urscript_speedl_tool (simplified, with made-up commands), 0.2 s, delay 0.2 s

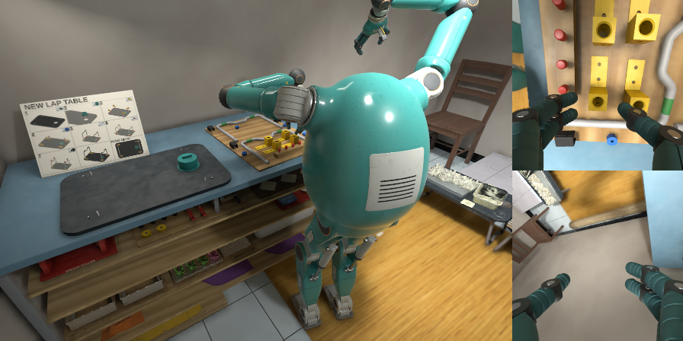R 473 179 1241, 20 74 64, -93 35 -11, 69, tips 0 -44 145, 12 43 147, -12 43 147. L 170 525 1186, 0 100 -1, -56 1 83, 50, tips 0 34 146, 12 -33 147, -12 -33 147. Base. Camera 1466, -1 54 84, 100 1 0

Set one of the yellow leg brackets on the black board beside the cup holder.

right: speedl(in_tool([0.000, 0.000, 0.000, 0.00, 0.00, 0.00]), a=5)
right: rq_move(114)
right: set_thumb([0.000, 0.000, 0.000])
right: set_index([0.000, 0.000, 0.000])
right: set_middle([0.000, 0.000, 0.000])
left: speedl(in_tool([-0.001, -0.004, 0.000, 0.00, 0.00, 0.00]), a=5)
left: rq_move(154)
left: set_thumb([0.000, 0.000, 0.000])
left: set_index([0.000, 0.000, 0.000])
left: set_middle([0.000, 0.000, 0.000])
set_base([0.000, 0.000, 0.00])
